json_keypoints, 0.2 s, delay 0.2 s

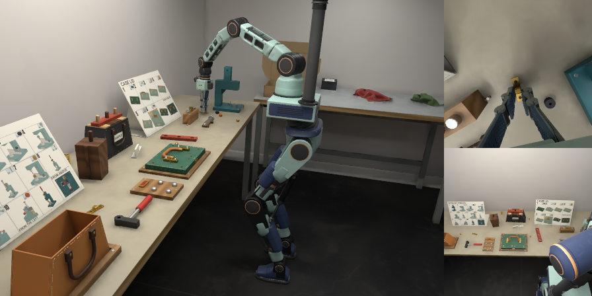R 571 -278 36, 1 0 -100, -24 -97 0, 15. Base. Camera -226 1858 638, 28 -89 -35, -95 -31 4
{"arm": {"points": [570.2, -278.3, 156.2, 575.1, -261.1, 36.2, 566.9, -294.9, 36.1]}, "base": [0.0, 0.0, 0.000]}

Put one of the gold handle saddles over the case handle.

{"arm": {"points": [553.9, -245.6, 225.3, 556.4, -235.4, 105.4, 551.9, -255.3, 105.3]}, "base": [0.1, -0.1, 0.000]}
